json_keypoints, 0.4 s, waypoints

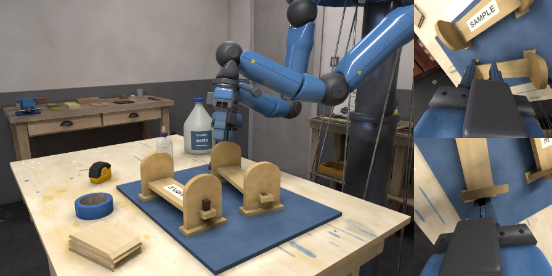R 503 -158 111, 32 33 -89, 93 -27 24, 13. L 633 -21 201, 27 14 -95, -62 -73 -28, 34. Base. Camera 1161 676 412, -56 -80 -24, -82 58 -2
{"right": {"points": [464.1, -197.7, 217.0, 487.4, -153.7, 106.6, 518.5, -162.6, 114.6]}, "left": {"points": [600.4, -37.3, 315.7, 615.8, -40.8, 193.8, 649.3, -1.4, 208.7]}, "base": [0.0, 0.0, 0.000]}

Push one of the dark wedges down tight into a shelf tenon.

{"right": {"points": [479.3, -202.0, 213.0, 496.3, -155.9, 103.1, 515.8, -161.3, 105.7]}, "left": {"points": [600.8, -37.3, 315.3, 615.6, -40.9, 193.2, 649.1, -1.4, 208.0]}, "base": [-0.3, 0.0, 0.000]}
